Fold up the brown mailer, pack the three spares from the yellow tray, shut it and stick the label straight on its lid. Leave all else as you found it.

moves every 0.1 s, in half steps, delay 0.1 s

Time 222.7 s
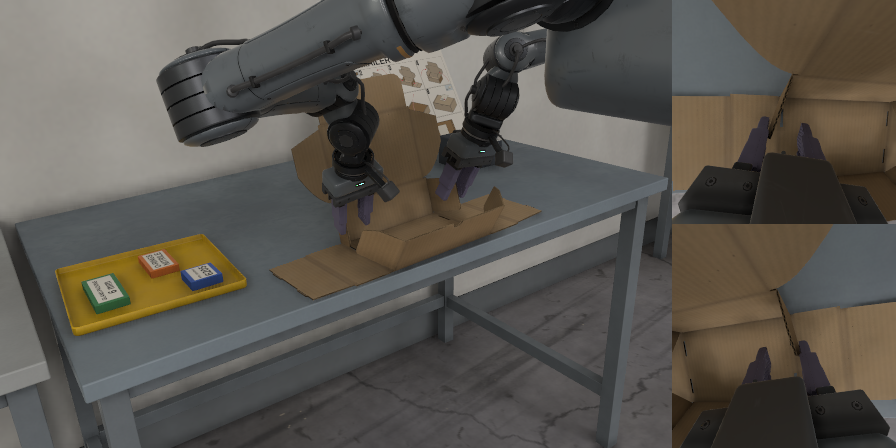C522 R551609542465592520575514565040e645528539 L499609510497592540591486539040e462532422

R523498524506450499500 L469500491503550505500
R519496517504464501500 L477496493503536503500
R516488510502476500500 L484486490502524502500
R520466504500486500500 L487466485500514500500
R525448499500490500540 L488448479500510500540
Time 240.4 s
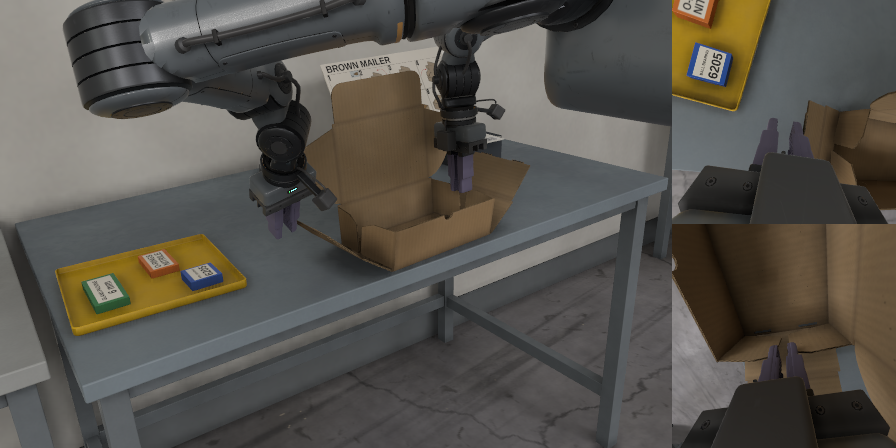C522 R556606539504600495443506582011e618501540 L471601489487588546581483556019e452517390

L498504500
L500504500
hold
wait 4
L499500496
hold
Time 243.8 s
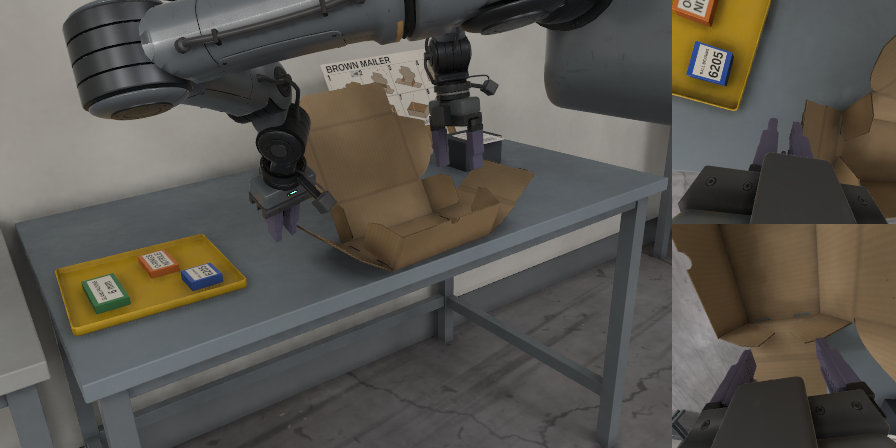C522 R555595543508599489442514581088e616496540 L471602488487588546581483556019e452517390

R500504500
R497512503
R497520505
R499520504
R502518500
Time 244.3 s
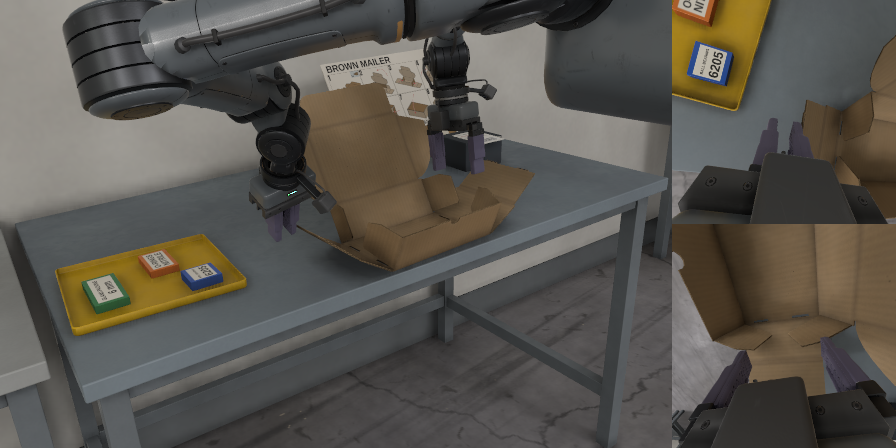C522 R555598544508599489442514580094e615497540 L471602488487588546581483556019e452517390

R506512493
R507506485500498500500
R510504482500496500500
R511506480e511494505
R511508478498496502500
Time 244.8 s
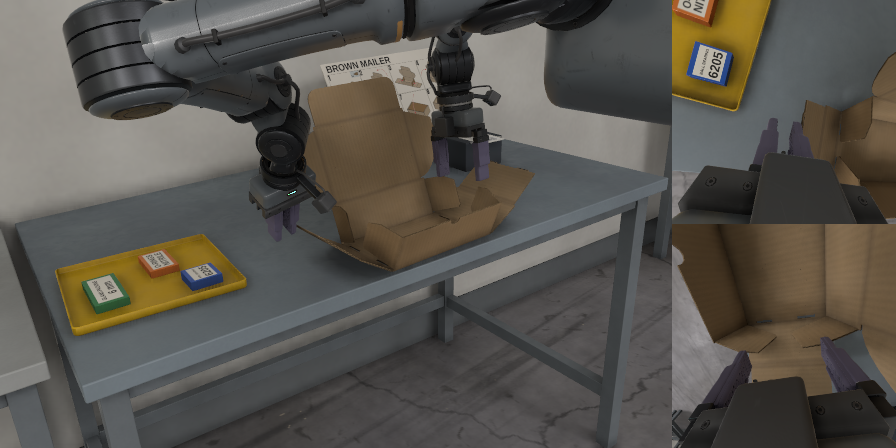C522 R557600541508599489441514580094e617499540 L471602489487588546581483556019e452517390

R510508482500496502500
R507510489509498506500
R501510494514502509500
R500508498509502506500
R500506500503500503489
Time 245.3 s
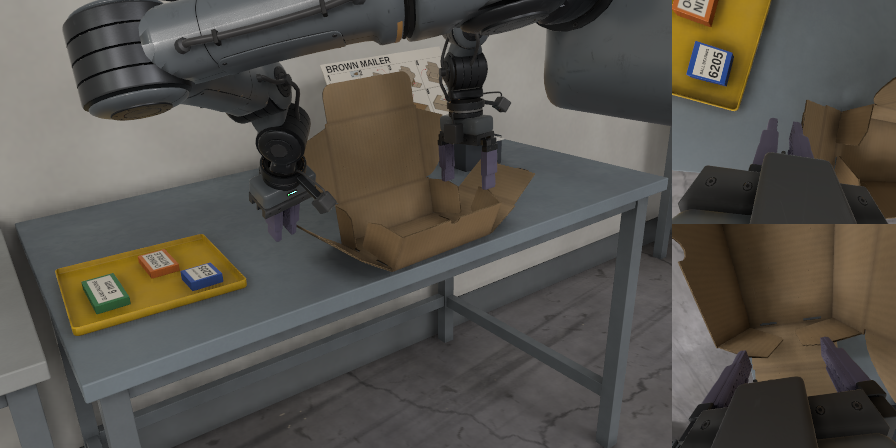C522 R559602538503600496440505580094e621498541 L471602488487588546581483556019e452517390

R496506501500500500500
R494508499498502498477
R492510498500504500500
R490512500500504500467
R490512498500504500500
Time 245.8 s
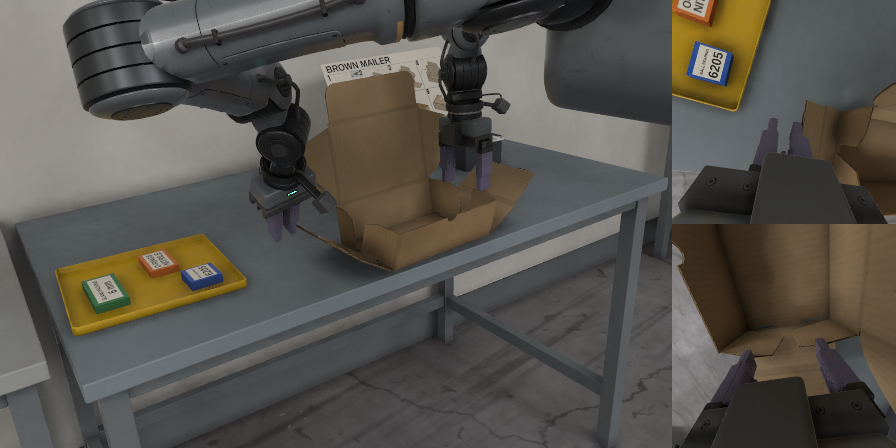C522 R557603538502600497441504581073e621499541 L471602489487588546581483556019e452517390

R490510498502504500482
R494510501503502503500
R496510501505500503492
R498512502503500503500
R498510500
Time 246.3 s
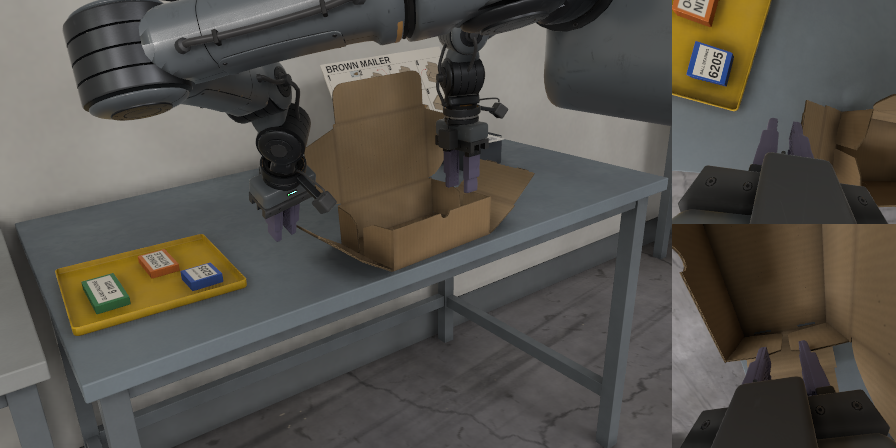C522 R555605538500600500443500582039e620500541 L471602489487588546581483556019e452517390

hold
R500510498
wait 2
L506514501
L511524507500498500500
L522506513
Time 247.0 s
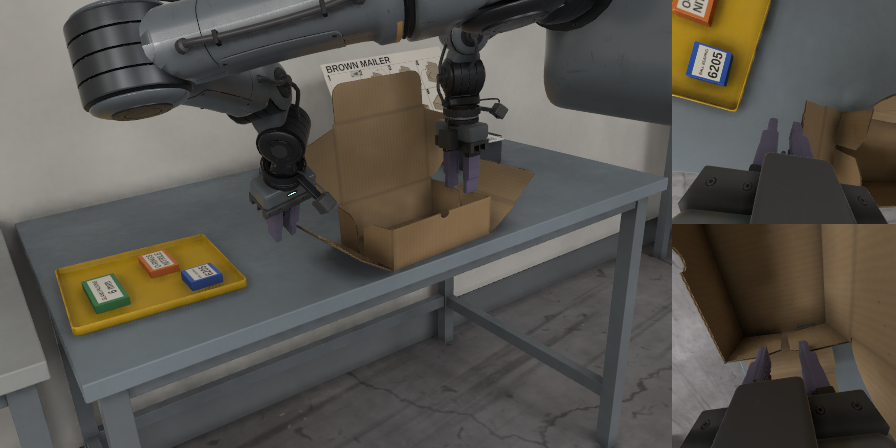C522 R555605538500600500443500582039e620500541 L471603489487588546581483556018e452518391

L532478520500500498512
L545458527503502495500
L552450532506502491522e499484531
L549458529506500491500
L543470526506500491523
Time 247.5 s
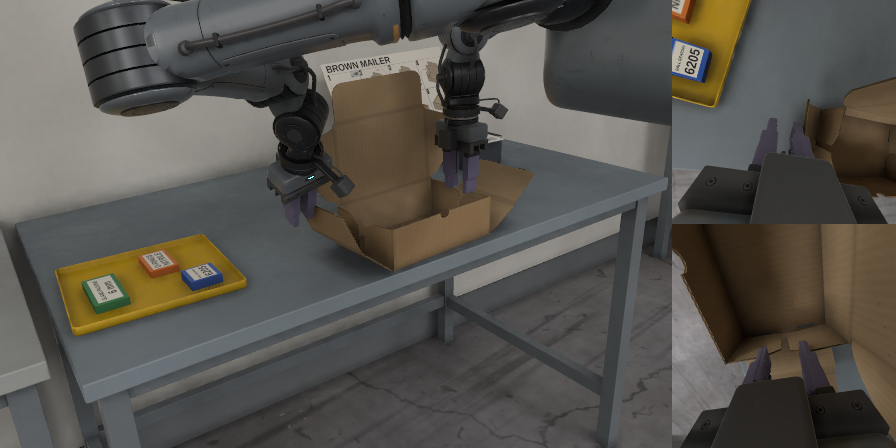C522 R555605538500600500443500582039e620500541 L480596495490587548580479556027e452517397

L543478526
L543482526500500498510
L549488529
L546494531500500500509
L541502528
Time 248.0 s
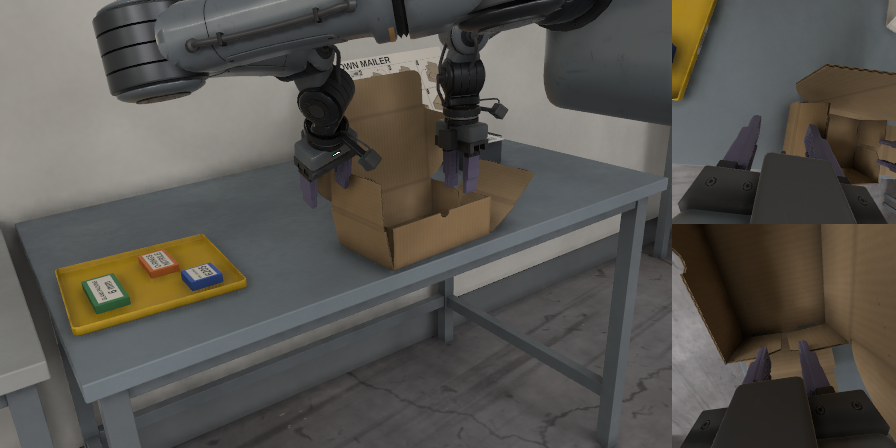C522 R555605538500600500443500582039e620500541 L491590503493586551579474556060e454517408

L532510522500500500493
L527522516e511510531
L527528516e512510529
L532530520
L534534520
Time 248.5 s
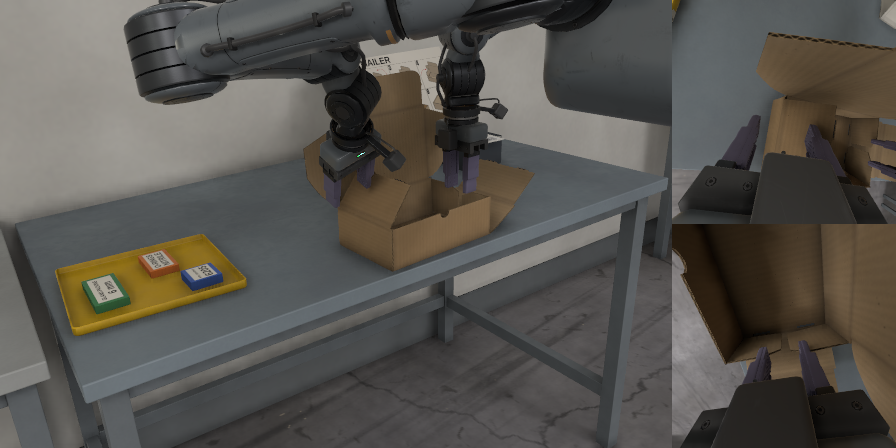C522 R555605538500600500443500582039e620500541 L500594509493586551579474556062e457520418

L527536516
L518538510500502500493
L511538505497500503500
L504538501494500507492
L504538499492500510500
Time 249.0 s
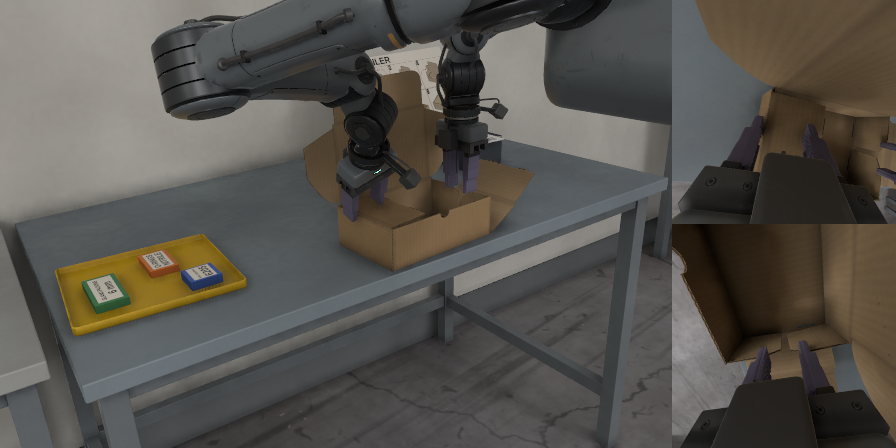C522 R555605538500600500443500582039e620500541 L506603514492586550579475556055e461526425

L506540499491500512500
L502536498488500516500e525506543
L499536494485500519495e531502552
L493534494485500523500e536508551
L494536492485500521500
